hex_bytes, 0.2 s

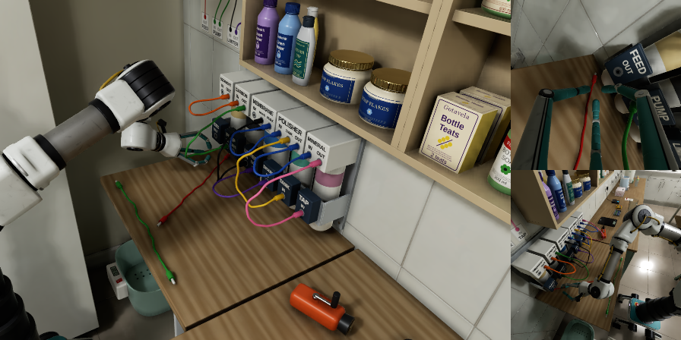R -117 715 1204, 64 47 60, 77 -39 -51, 25, tips 0 -19 200, 16 10 199, -16 10 199. Base. Camera 780, 4 54 84, 100 -8 0

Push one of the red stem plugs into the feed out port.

76D81D90084B7CA791DA0800800800800800800800800800800800800
